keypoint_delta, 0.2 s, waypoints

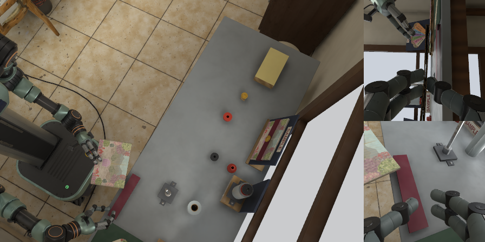R -285 1326 5, 64 67 38, 68 -25 -69, 16, tips 0 -17 145, 12 16 146, -12 16 147. L -361 1381 226, 58 -2 -81, 4 100 0, 0, tips 0 9 144, 12 -6 145, -12 -6 145. Base. Camera 2189, 1 96 28, 100 -1 0

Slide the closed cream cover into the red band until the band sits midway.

R504499507496502501502500495t500500500i500500500m500500500 L503501506500500499500500499t500475485i500520489m500518490 B500501500
